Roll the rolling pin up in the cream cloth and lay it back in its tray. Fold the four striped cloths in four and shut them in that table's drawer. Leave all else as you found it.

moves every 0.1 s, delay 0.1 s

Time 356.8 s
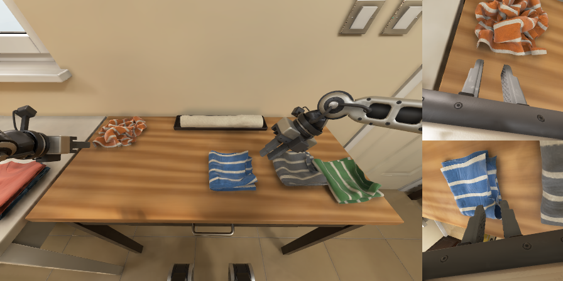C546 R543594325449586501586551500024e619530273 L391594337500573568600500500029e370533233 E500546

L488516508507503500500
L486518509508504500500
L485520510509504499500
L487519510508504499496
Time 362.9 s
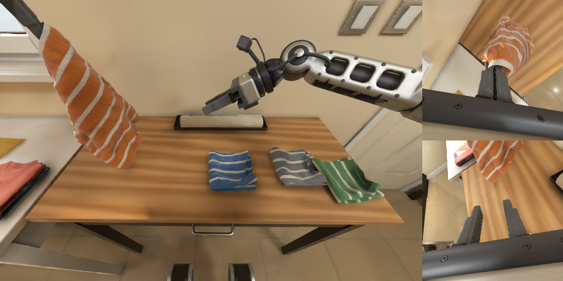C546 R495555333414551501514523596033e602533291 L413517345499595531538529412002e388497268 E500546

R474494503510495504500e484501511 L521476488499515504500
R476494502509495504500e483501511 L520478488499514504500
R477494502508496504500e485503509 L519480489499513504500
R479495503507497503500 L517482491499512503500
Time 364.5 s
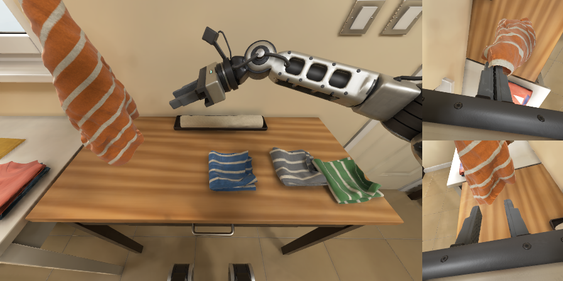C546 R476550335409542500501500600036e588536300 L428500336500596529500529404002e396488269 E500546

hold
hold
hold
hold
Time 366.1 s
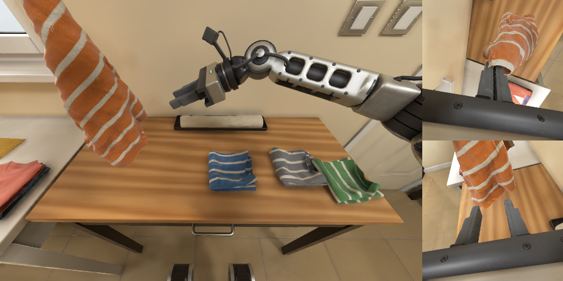C546 R476550335409542500501500600036e588536300 L428500336500596529500529404002e396488269 E500546

hold
hold
hold
hold
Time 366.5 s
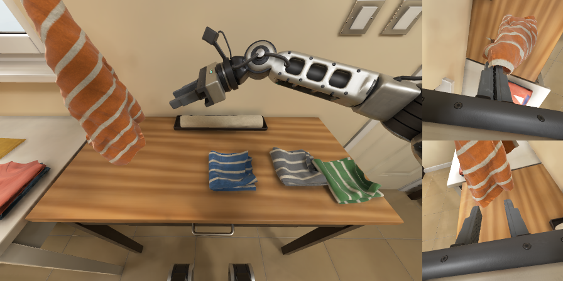C546 R476550335409542500501500600036e588536300 L428500336500596529500529404002e396488269 E500546

hold
hold
hold
hold
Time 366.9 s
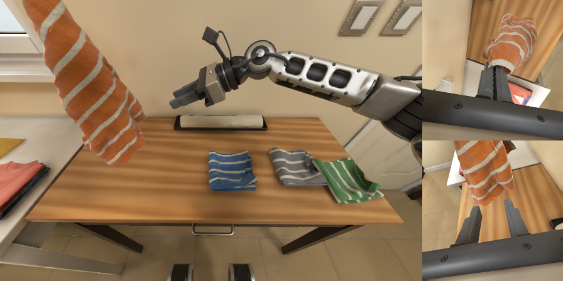C546 R476550335409542500501500600036e588536300 L428500336500596529500529404002e396488269 E500546

hold
hold
hold
hold
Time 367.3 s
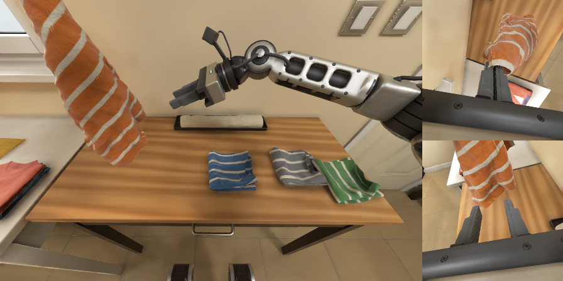C546 R476550335409542500501500600036e588536300 L428500336500596529500529404002e396488269 E500546

hold
hold
hold
hold
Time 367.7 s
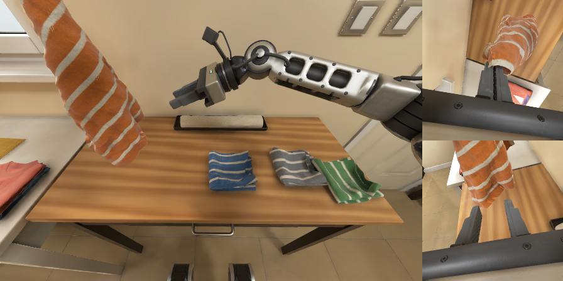C546 R476550335409542500501500600036e588536300 L428500336500596529500529404002e396488269 E500546

hold
hold
hold
hold
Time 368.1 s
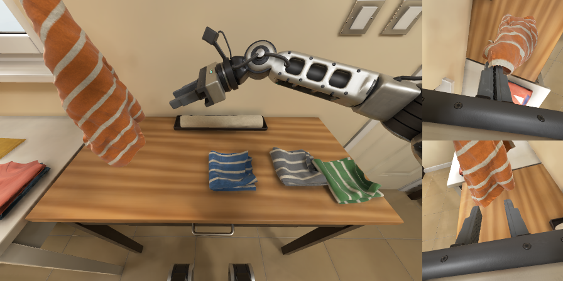C546 R476550335409542500501500600036e588536300 L428500336500596529500529404002e396488269 E500546

hold
hold
hold
hold
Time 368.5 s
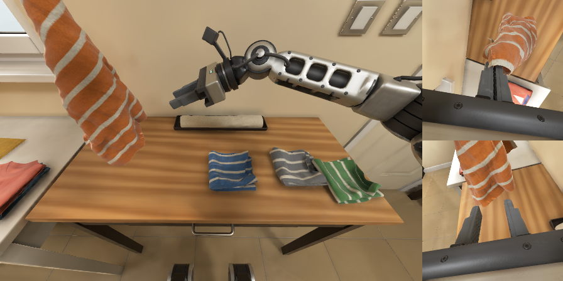C546 R476550335409542500501500600036e588536300 L428500336500596529500529404002e396488269 E500546

hold
hold
hold
hold
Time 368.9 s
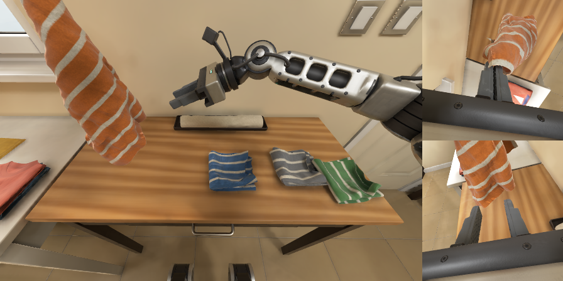C546 R476550335409542500501500600036e588536300 L428500336500596529500529404002e396488269 E500546

hold
hold
hold
hold
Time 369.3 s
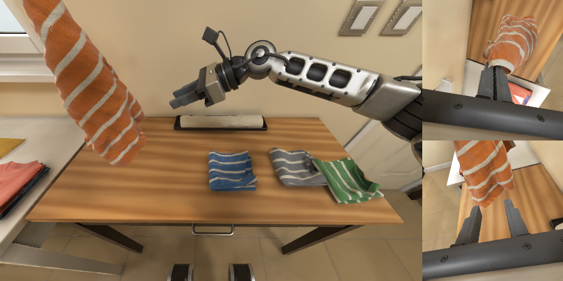C546 R476550335409542500501500600036e588536300 L428500336500596529500529404002e396488269 E500546

hold
hold
hold
hold
R501500500501501500497 L501500501500497499500
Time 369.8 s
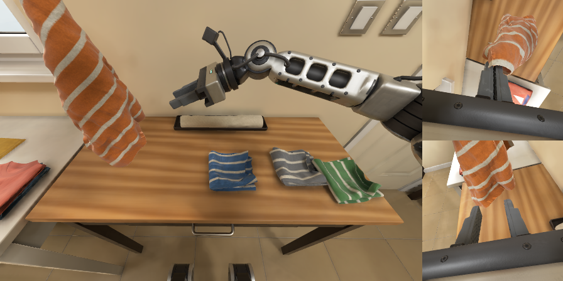C546 R476550335409542500501500600036e588536300 L428500336500596529500529404002e396488269 E500546

R503500499501502501494 L502500502500494498500
R504499499500502501500 L503500503500492497500e504496500
R505500499500502500500 L504499504500491497500
R506499499500503500500 L504499504500489497500
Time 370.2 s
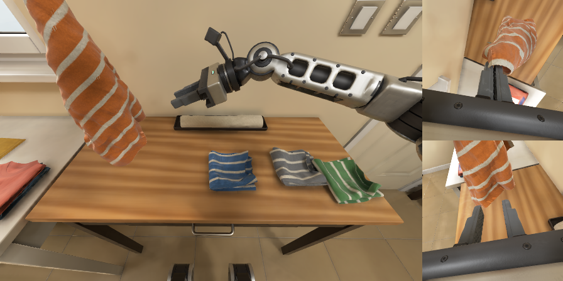C546 R477550335409541503503500600030e590535299 L429500337500596529509529405002e397487269 E500546

R506499499500503500495 L504499504500488497500
R506500499500503500500 L504499504500488496500
R507500499500504501497 L504499505500487496500
R508499499500504501500 L505499505500486496500
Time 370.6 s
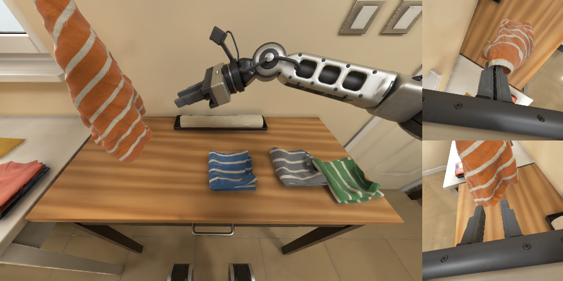C546 R480550335409541508508499600022e594534297 L431499339500596529529528409002e400485271 E500546

R508499498500503501497 L505499506500485495500
R508500498500504500500 L505500506500484495500
R508500498500504500500 L505500506500484495500
R508499499500504501500 L505499506500483495500
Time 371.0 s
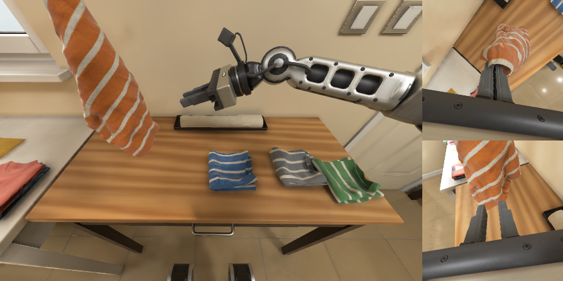C546 R483550334409540513514500599019e597532295 L433499341500596529549525417002e402484272 E500546

R508499499500505501495 L506498506500483495500
R508499499501505500500 L506499506500483495500
R509500498501505500497 L506499506500482495500
R508500498500504500500 L506499506500482495500e508494502
